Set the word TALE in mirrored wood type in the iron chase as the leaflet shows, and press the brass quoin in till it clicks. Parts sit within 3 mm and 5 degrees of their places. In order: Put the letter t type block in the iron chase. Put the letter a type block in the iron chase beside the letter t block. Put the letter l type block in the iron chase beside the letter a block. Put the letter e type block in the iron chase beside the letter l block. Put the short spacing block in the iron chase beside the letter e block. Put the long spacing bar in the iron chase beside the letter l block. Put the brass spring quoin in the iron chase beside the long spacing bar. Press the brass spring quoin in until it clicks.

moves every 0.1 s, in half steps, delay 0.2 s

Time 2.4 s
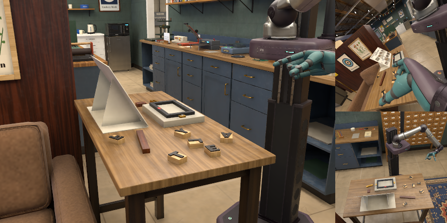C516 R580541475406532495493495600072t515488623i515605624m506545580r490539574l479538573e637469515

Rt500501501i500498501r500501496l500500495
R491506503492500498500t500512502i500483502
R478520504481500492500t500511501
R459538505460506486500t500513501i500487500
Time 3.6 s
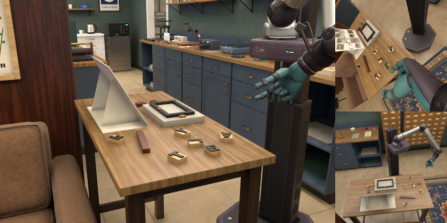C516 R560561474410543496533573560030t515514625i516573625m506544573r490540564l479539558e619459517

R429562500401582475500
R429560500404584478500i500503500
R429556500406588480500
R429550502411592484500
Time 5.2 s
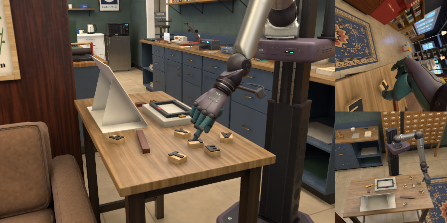C516 R520591477472595511432488428044t515507624i515587625m506544574r490540566l479539560e580465522

R461516520441588487500
R465514519445584488500
R467514519447578489500
R472512519449574489500
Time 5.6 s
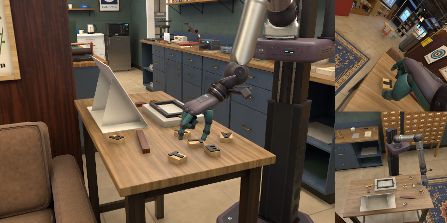C516 R514593478480598493407479469044t515507624i515587625m506544574r490540566l479539560e574469522

R473512519453570490500
R478510518457564491500
R480512519461560492500
R482512518464554494500
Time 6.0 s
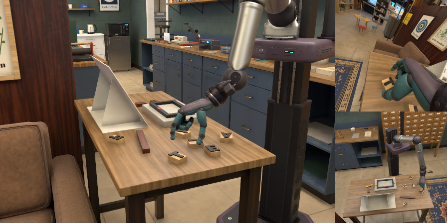C516 R510595480479594475403482514044t515507624i515587625m506544574r490540566l479539560e569473524

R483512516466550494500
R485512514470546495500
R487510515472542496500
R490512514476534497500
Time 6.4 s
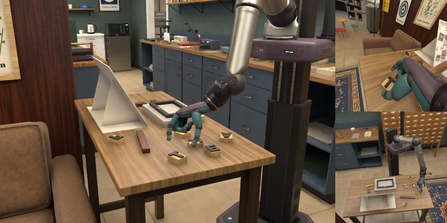C516 R507597482473589464411491545044t515507624i515587625m506544574r490540566l479539560e566476525

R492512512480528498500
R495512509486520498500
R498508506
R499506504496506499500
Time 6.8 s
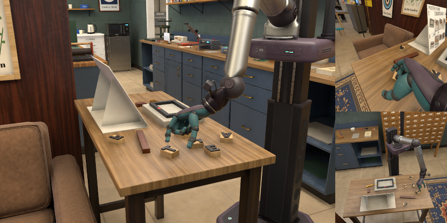C516 R505599483467585458420499560044t515507624i515587625m506544574r490540566l479539560e564479525

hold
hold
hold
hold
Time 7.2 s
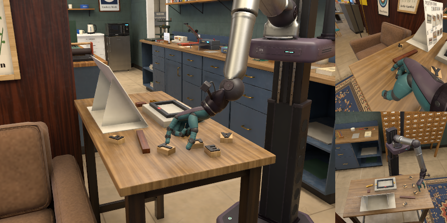C516 R505600484467584458422500562044t515507624i515587625m506544574r490540566l479539560e564480525

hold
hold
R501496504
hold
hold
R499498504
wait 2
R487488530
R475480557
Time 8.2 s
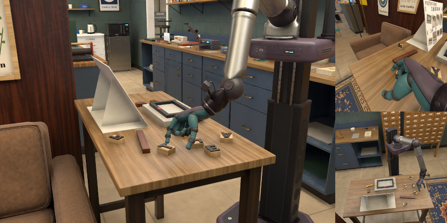C516 R505600484467584458422500562044t515507624i515587625m506544574r490540566l479539560e564479525

R460482584
R456492593
R459508582
R469516564
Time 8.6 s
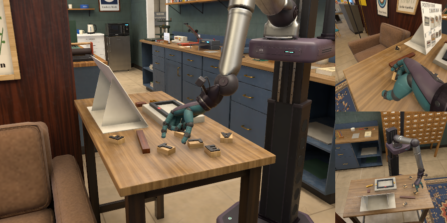C516 R500598494467584458422500562044t515507624i515587625m506544574r490540566l479539560e561475529

R482518539
R492514521
hold
hold
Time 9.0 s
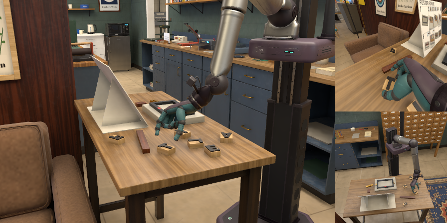C516 R496600502467584458422500562044t515507624i515587625m506544574r490540566l479539560e558476531

hold
hold
R501518502500504500500
R501536502500508500500
R501554502
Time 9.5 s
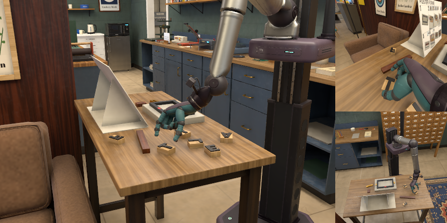C516 R496602502466584458422500563044t515507624i515587625m506544574r490540566l479539560e558477531

R501554502t500506500i500494500
R501544502i500490500
R501528502t500506500i500495500
R501514502t500504500i500495500
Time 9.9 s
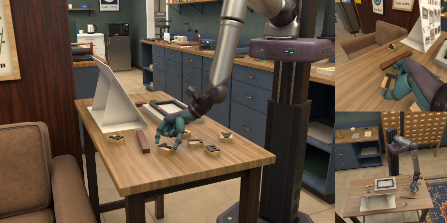C516 R496610502465584459424500565036t515511624i515580625m506544574r490540566l479539560e557485529

Rt500503500
Rt500499500i500499500
Rt500507500i500492499m500500499r500500499l500500499
Rt501517498i502483497m500500497r500500497l501500497
Rt502527495i503474494
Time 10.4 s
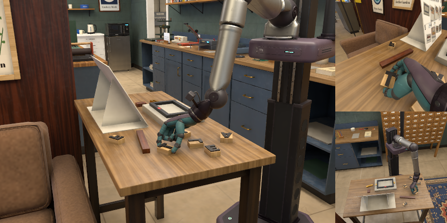C516 R496612502465584459424500565031t515514624i515577625m506544574r490540566l478539559e556487529

R501494502t501522496i502479496m500500497r500500497l501501497
R501486504t501518497i501482497m500500497r500500497l501500497
R500472513t501513498i501487498m500500497l500500498
R499454525t501509499i501490499m500500497r500500497l500500498
R497440551500494500500t500507499i501493499m500500497r500500497l500500498
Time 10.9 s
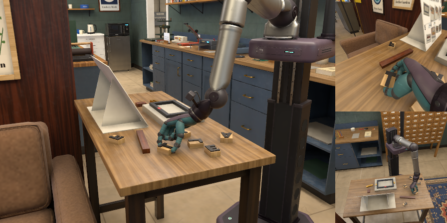C516 R496611503465584459424500565029t515516624i515576625m506544570r490540562l479539555e556485529

R496432582500484500500t500505499i500495499m500500497r500501498l500501498
R495436615500476500500t500504500i500496500l500501499
R495446638500468500500t500504500m500500501r500502501l500501501
R494458653500464500500t500503500i500497500m500500503r500501502l500500502
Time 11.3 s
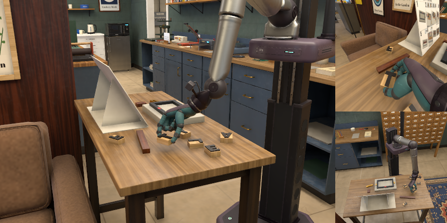C516 R495602511467584458421500561031t515515624i515576625m506544566r490540559l479540553e555474535

R497468658498460499500r500500503l500499503
R500476656498456499500m500500503
R500480656498454499500t500502500i501498500r500499502l501499502
R498486656498454499500m500500502r500500502
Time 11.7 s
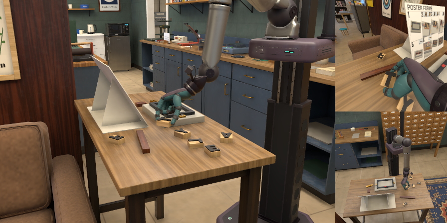C516 R494595535476584452411500545031t515514624i514577626m506544569r490541561l478540555e544466557

R497488658498454499500m500500502l500500501
R495492659500454500500l500500501
R494494661500454500500t500503500
R494496663500452500500i500497500
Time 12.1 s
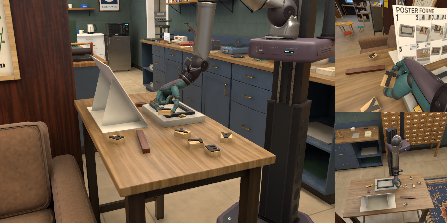C516 R494592560489584447402500521032t515514624i515577626m506544571r490541563l479539557e537464586

R495498665500452500500e510518643
R496502668499452502500i500497499e509530617
R496506670500452500500
R498508662500454500500
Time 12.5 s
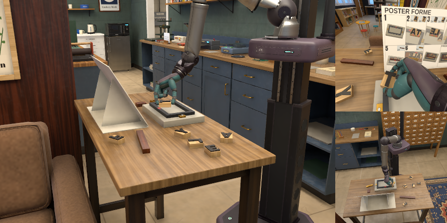C516 R493592585502584446400500496031t515514625i515577626m506544572r490541563l479539557e538466611

R499512650501458498500t500505500i500496500
R502514626501466498500t501509499i501492499m500500499r500500499l500501499
R503516597500474500500t501513498i501487498m500500497r500500497l501501498
R504514566500484500500t501511498i501489498
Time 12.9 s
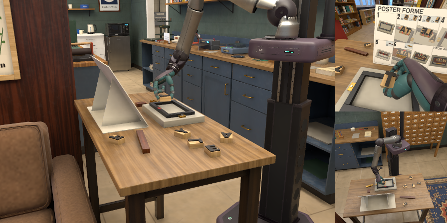C516 R493594614517584448405500469031t515515625i515577625m506544572r490541563l479539557e537475622

R502512536t501508499i501492499m500500497r499500497l501501498
R501508517t501506500i501494500m500500497r499500497l500500498
Rt500505500i500496500r500501498l500500498
Rt500504500i500496500m500500499r500501500l500500499
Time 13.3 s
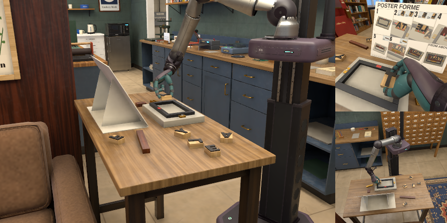C516 R493596622521584449407500462030t515515624i515577625m506544568r490541560l479541555e537480626

Rt500503500i500497500m500500502r500500502l500500501
Rt500502500m500500503l500500502
Rm500500503r500499503l500499503
Ri500497500m500500503
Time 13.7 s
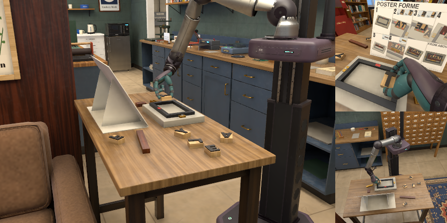C516 R493596623520584450407500462031t515514625i515577626m506544568r490541560l478540555e537481626

Rr500500502
R503498497i500498500l501500501
Rm500500501r500500501
R504498495r500500501
Rt500502499m500500501l500500501
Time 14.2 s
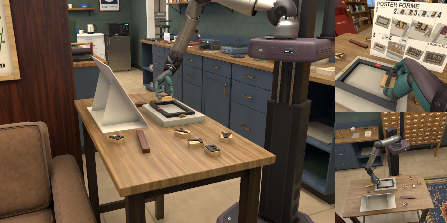C516 R493596622520584450407500462032t515514625i515577626m506544571r490541563l479539557e537480626

R502498499r500500501
Rt500502500m500500501
hold
R502502501
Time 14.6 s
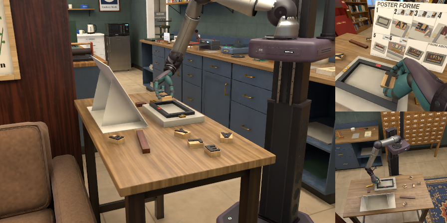C516 R493596622520584450407500462032t515514624i515577626m506544572r490541564l478539558e537480626

R499512498
R497524497500498500500
R497534497
R498536499
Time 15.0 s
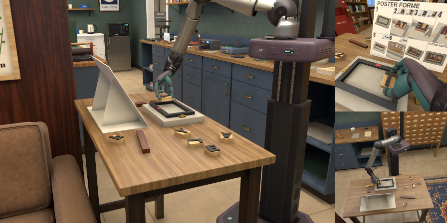C516 R493598622520584450407500462032t515514625i515577626m506544572r490541564l478539558e537482626

R499528502
R500518506
R500510508
Rt500501500i500498500
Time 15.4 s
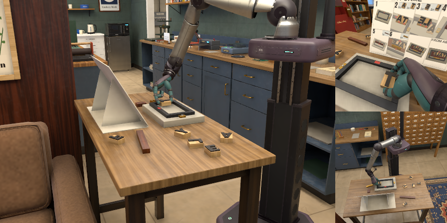C516 R492603622521584450408500462032t515514625i515577626m506544572r490541564l479539558e536487626

R501502504i500499500
R502500501t500499500i500501500
R502498499499500502500t500497500i500503500
R503496497499500504500t500494500i500506500
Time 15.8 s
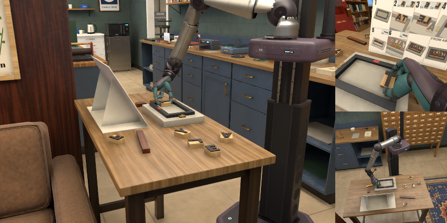C516 R492604623521584450408500462032t515514625i515578626m506544572r490541564l479539558e536488627

R506494495495500511500t500496500i500506500m500500501r500500501l500500501
R508492494493500517500t500499500
R508492494491500522500i500501500m500500501
R504492493491500524500m500500501r500499501
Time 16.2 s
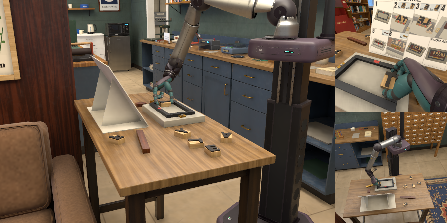C516 R492603623517584448408495462040t515509625i515584626m506544573r490541565l478539559e536488629

R492492491492500521500
R483496489
R474496488e499512504
R474498490
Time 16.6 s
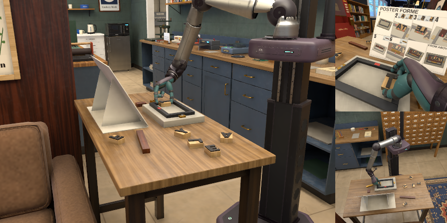C516 R491602621508583444409483462039t515510625i515584626m506544574r490540566l478539559e538489632

R477498493
R485498495
hold
hold
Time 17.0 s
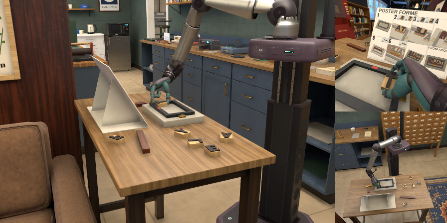C516 R487602620507583444409482462039t515510625i515584626m506544574r490540566l478539559e538490632

Ri500499499
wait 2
Rt500502499
R504496501
R512494503
R515482505t500497500i500504500
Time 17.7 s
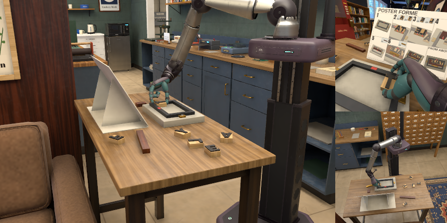C516 R486602620507583444409482462039t515509624i515583625m506544574r490540566l478539559e537490632

R515464505
R520452487504498501500
R535452460508494500500
R552460422517486505500
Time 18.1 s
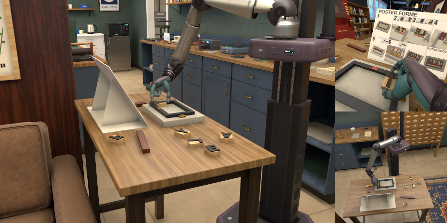C516 R488599621507583444409482462043t515507624i515586625m506544574r490540566l478539559e538485631

R570468391529478509500e506404437
R582476370537470515500
R591482360544466519500
R596488359546462522500
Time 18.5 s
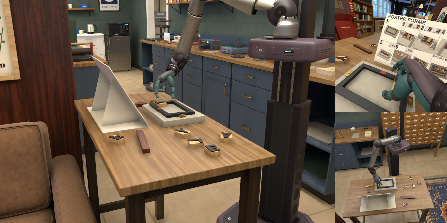C516 R496593609508588454413484454044t515507624i515587625m506544574r490540566l478539559e539471622

R596492359545462526500
R596494359544460528500
R597498362543460531500
R599500362540458533500
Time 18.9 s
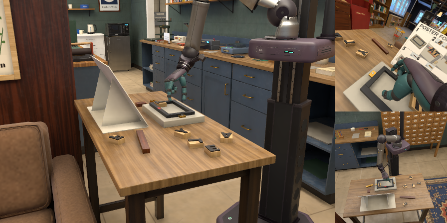C516 R510592587503598478426487434044t515507624i515587625m506544574r490540566l478539559e541458608

R601504363539456537500
R600506365536456540500
R602508367533456543500
R601512369530456546500
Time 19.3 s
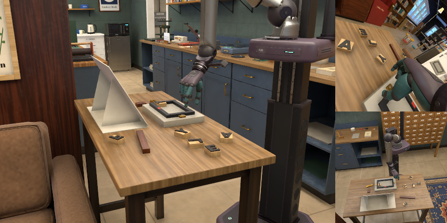C516 R527592562484599501448493415044t515507624i515587625m506544574r490540566l478539559e542455584

R601516371528456548500
R596522378524458547500
R587528390520464544500
R573532409515470536500
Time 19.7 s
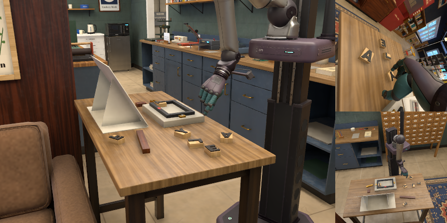C516 R542594541458590509472497404044t515507624i515587625m506544574r490540566l478539559e549462551

R553534434509480526500
R535532458504488514500
R518524480
R507514492499498502500
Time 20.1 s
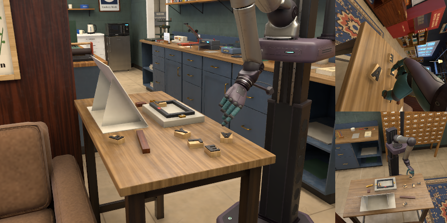C516 R551598529443582509485500401044t515507624i515587625m506544574r490540566l478539559e559473532

hold
hold
R501500502
hold
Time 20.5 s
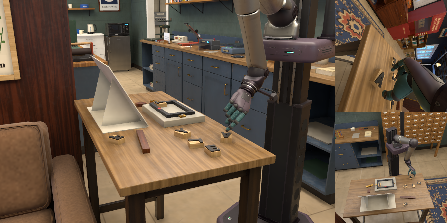C516 R552601527442581508487500401044t515507624i515587625m506544574r490540566l478539559e559475531

hold
hold
hold
R499500504
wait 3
R497518503500502500500
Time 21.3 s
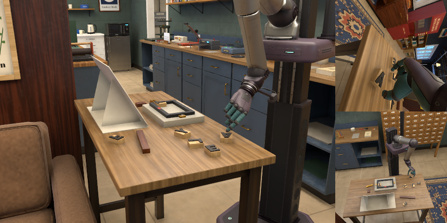C516 R552601527442581508487500401044t515507624i515587625m506544574r490540566l478539559e559475531

R496536505500506500500
R496550505
R499552504t500506500i500494500
R499542502
R499528502t500506500i500494500
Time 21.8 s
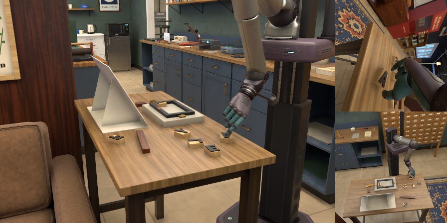C516 R552608527442581509484500401042t515508624i515586625m506544574r490540566l478539559e558483529

R499514502t500504500i500495500
Rt500503500
Rt500499500i500499500
Rt500507500i501492500m500500499r500500499
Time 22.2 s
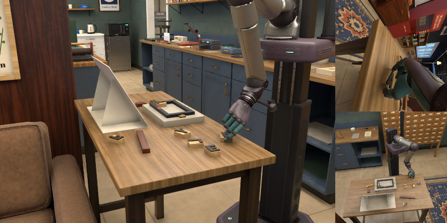C516 R551611527442581510484500401033t515514624i515579625m506544574r490540566l478539559e557487528

Rt501517498i502482497m500500497r500500497l501500498
Rt502527495i503474494
R501494502t502521496i503479495m500500497r500500497l501501497
R501488502t501517497i502484497m500500497r500500497
R495472509t501512498i501488498m500500497r500500497l501500498
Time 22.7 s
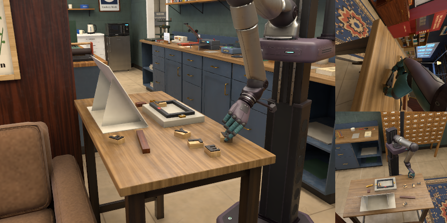C516 R551612527442581510484500401029t515516624i515576625m506544571r490540563l479539557e557487528

R488452519499502502500t500509499i500491499m500500497r500500497l500500498
R475436543500510500500t500507499i500493499m500500497r500500497l500500498
R457428569500518500500t500506500i500495500m500500497r500501498l500500498
R438432596500530500500t500504500i500496500m500500499l500501499e465430569
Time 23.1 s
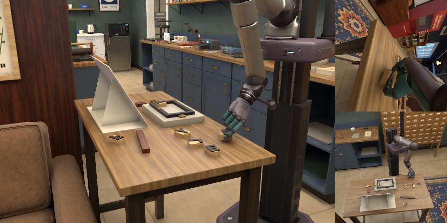C516 R550607529442581510484500401030t515515624i515576625m506544568r490540560l479540555e557480530

R421442618500540500500i500497500m500500501r499502501l500500501
R413454631500548500500t501503500m500500503r499501502l500500502
R407466639500552500500m500500503r500500503l500499503
R406474643500554500500t500502500i500497500m500500503r500499503
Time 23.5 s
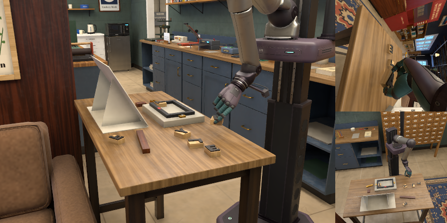C516 R539596547445581521464500407031t515515625i515577626m506544567r490541560l478540554e551470542

R405482645499554502500m500500503l501499502
R405486645499554502500i501498500r500500502e464476585
R406492643500556500500m500500502e469480585
R404496642500556500500l500500501
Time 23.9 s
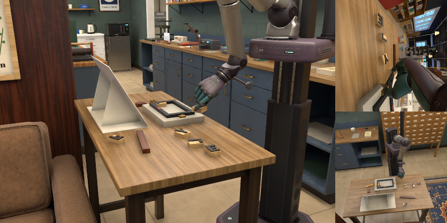C516 R526592567453581534441500419031t515514625i514577626m506544571r490540563l479539557e545465556

R405500645500556500500r500500501
R409504640502552501500t500505499i500496499
R416508628502548501500t500507499i500494499m500500498r500500499l500500499
R429512606502538501500i500493499m500500497r500500497l501501498
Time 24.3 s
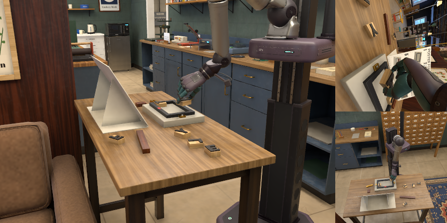C516 R510592591466581547419500441031t515514625i515577626m506544572r490540564l479539558e541463568

R446514582500528500500t500507499i500492499
R465514556500518500500i501493499m500500497r500500497l501501498
R480512532m500500497r500501498l500500498
R492508514t500505500i501495500l500500498
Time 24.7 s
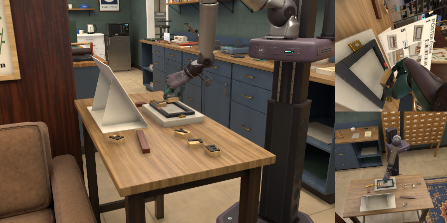C516 R499594608477581554409500460030t515515624i515577625m506544569r490541561l479540556e538465574

Rl500500499
R501502502m500500501
R502500501
Rt500504499i500496499r500500501l500500501
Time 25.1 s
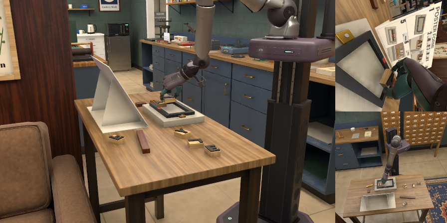C516 R497596611478581554407500462031t515515624i515577626m506544566r490541560l479540554e537467575

Rt500503500m500500501
Ri500497500m500500502r500500502l500500502
Rt500505500i500495500
R502498499t501509499i501492499m501500500r499500500l501500500
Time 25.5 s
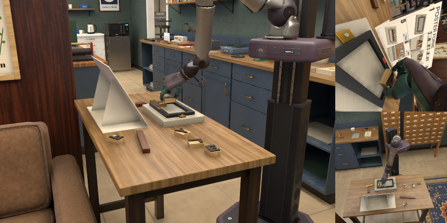C516 R497596611478581554408500462031t515514624i515577625m506544568r490541561l478540555e537467575

R504498499m500500498r500500498l501500498
Rt500506499i500494499
Rt500504500i500496500l500500499
Ri500497500m500500501r500500501
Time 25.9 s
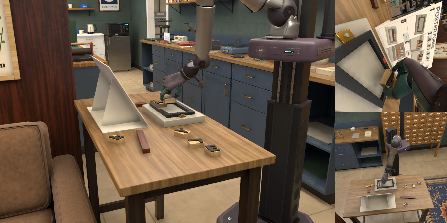C516 R497596611478581554408500462030t515515624i515577625m506544568r490541560l479540555e537467575

Rt500503500m500500502l500500501
Rr500500502l500500502
R502502501t500502500i501497500m500500502r500500502
R500514500498500499500i500498500m500500502r500499502l500499502
R498528501496500499500m500500502e487524517
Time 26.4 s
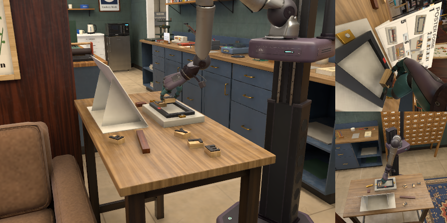C516 R498596611478581554408500462031t515515625i515577626m506544569r490541561l478540556e537467575

R496536501m500500502r500500502
R498536501l501500501
R499528502
R500518506
